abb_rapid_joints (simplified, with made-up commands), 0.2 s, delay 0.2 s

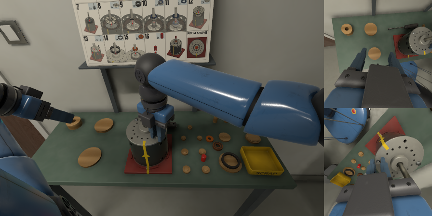R joints -47 25 65 0 -91 -97, 425 156 941, 0 0 -100, 59 81 0, 18. L joints 48 4 103 33 -93 -64, 454 445 1026, 53 -22 -82, -39 -92 0, 66. Torso joints 844. Base. Camera 105 140 1314, 77 -1 -64, -5 -100 -5
T_ROB_R: MoveAbsJ [-47.1,25.4,65.4,0.1,-90.8,-96.9], v10, fine, tool0;
T_ROB_R: g_MoveTo 17.7;
T_ROB_L: MoveAbsJ [47.5,4.4,103.0,32.8,-93.5,-64.2], v10, fine, tool0;
T_ROB_L: g_MoveTo 65.5;
Set_torso [844.1];
Set_base [0.0,0.0,0.0];

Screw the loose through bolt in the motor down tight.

T_ROB_R: MoveAbsJ [-47.2,25.5,65.4,0.1,-91.0,-131.7], v10, fine, tool0;
T_ROB_R: g_MoveTo 0.0;
Set_base [0.2,0.2,0.0];
